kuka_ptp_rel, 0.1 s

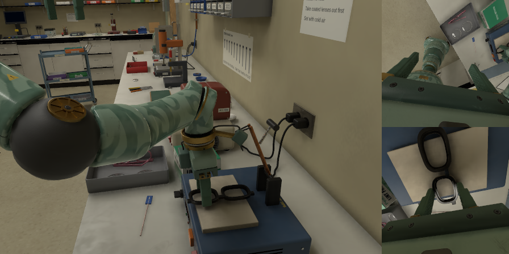R joints 19 58 -24 85 87 -99 83, 400 -499 1025, 5 -5 -100, -71 -71 0, 49. L joints 118 -5 -95 70 -100 114 -143, 404 -82 1395, 0 0 -100, 0 -100 0, 110. Torso joints 553. Camera -45 -800 1412, 74 55 -39, 59 -81 -3

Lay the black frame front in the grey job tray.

R: PTP_REL {A1 0.98, A2 0.26, A3 -1.09, A4 3.44, A5 1.26, A6 -2.47, A7 4.48}
R: GRIP(45.4)
L: PTP_REL {A1 -0.04, A2 -0.04, A3 -0.06, A4 -0.18, A5 0.00, A6 0.02, A7 -0.16}
